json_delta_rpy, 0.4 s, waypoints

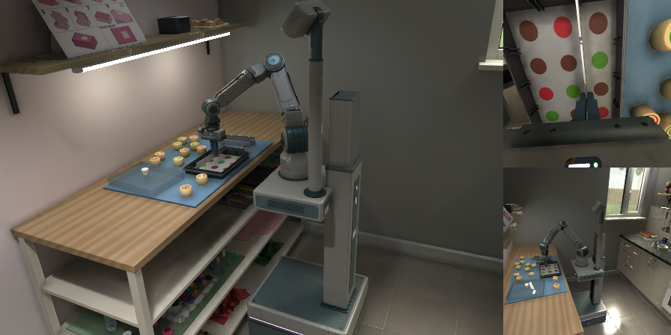R 468 20 55, 0 0 -100, 100 1 0, 2. Base. Camera -559 1552 781, 44 -80 -40, -89 -46 -6

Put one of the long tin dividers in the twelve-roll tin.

{"arm": {"position": {"x": -0.4, "y": 0.6, "z": -21.7}, "rotation": {"roll": 0.1, "pitch": 0.0, "yaw": 0.0}, "grip": 0.00}}
